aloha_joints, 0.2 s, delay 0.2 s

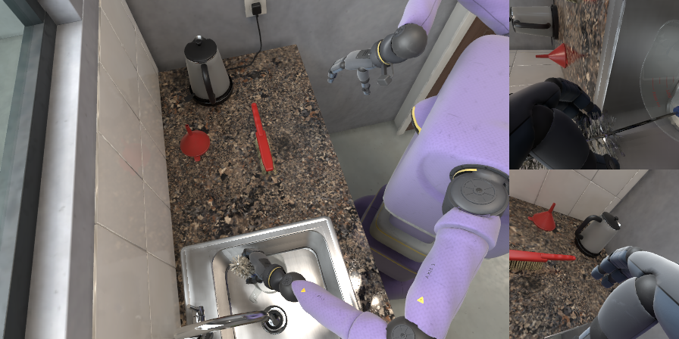R joints 117 4 -89 102 -102 93 -82, 410 60 1252, 0 0 -100, 100 0 0, 83, tips 17 -11 104, 26 92 107, 7 92 107. L joints 76 94 -111 97 -5 -4 34, 416 599 967, 45 53 -72, -73 68 4, 47, tips 17 -10 106, 26 -73 107, 7 -73 107. Torso joints 444. Camera 248 679 1971, 30 -33 -90, -83 -55 -7
[1.333, 1.642, -1.933, 1.698, -0.092, -0.074, 0.595, 0.57, 0.017, -0.010, 0.106, 0.026, -0.073, 0.107, 0.007, -0.073, 0.107, 2.047, 0.075, -1.548, 1.785, -1.781, 1.621, -1.438, 1.00, 0.017, -0.011, 0.104, 0.026, 0.092, 0.107, 0.007, 0.092, 0.107, 0.444]

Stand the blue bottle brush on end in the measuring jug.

[1.509, 1.642, -2.111, 1.689, -0.286, -0.070, 0.780, 0.39, 0.020, -0.044, 0.097, 0.026, -0.048, 0.100, 0.007, -0.059, 0.104, 2.047, 0.073, -1.549, 1.782, -1.781, 1.621, -1.439, 1.00, 0.017, -0.011, 0.104, 0.026, 0.092, 0.107, 0.007, 0.092, 0.107, 0.444]
